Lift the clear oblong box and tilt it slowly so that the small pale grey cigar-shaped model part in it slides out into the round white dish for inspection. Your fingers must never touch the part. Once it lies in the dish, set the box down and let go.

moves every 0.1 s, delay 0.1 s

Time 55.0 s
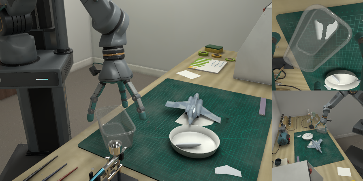C524 R489587413508597479593500537142t500417646i571541647m429541646e436480466

R500459500
R499468500
R499477500
R499487500
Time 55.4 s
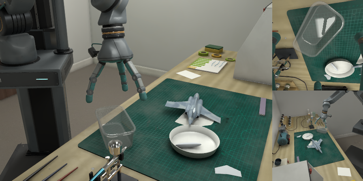C524 R489574413508597479593500537142t500417646i571541647m429541646e432474469

hold
hold
hold
hold
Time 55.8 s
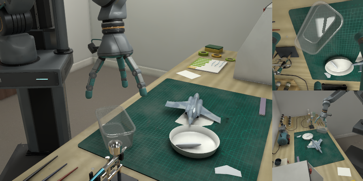C524 R489572412508597479593500537142t500417646i571541647m429541646e431473470

hold
hold
hold
hold
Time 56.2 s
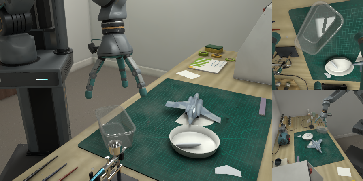C524 R489572412508597479593500537142t500417646i571541647m429541646e431473470

hold
hold
hold
hold
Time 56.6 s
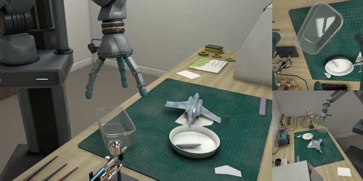C524 R489572412508597479593500537142t500417646i571541647m429541646e431473470

done
